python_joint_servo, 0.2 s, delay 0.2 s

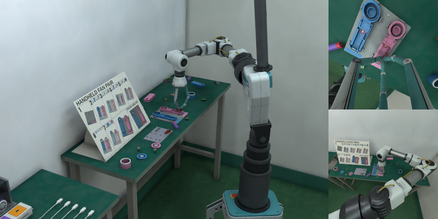R joints 73 85 -68 122 -93 89 -26, 390 -350 34, 0 0 -100, -47 -88 0, 0, tips 0 -7 199, 5 3 199, -5 3 199. Torso joints 243. Base. Camera 551 1823 1097, -3 -90 -44, -100 3 0
arm.servo_j([1.280, 1.488, -1.182, 2.130, -1.626, 1.559, -0.447])
arm.gripper.move(0.000)
arm.move_thumb(0.000, -0.007, 0.199)
arm.move_index(0.005, 0.003, 0.199)
arm.move_middle(-0.005, 0.003, 0.199)
torso.move(0.243)
base.move(0.000, 0.000, 0.000)

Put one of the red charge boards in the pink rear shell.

arm.servo_j([1.271, 1.489, -1.187, 2.130, -1.634, 1.546, -0.447])
arm.gripper.move(0.004)
arm.move_thumb(0.000, 0.006, 0.195)
arm.move_index(-0.007, -0.007, 0.193)
arm.move_middle(0.005, -0.007, 0.193)
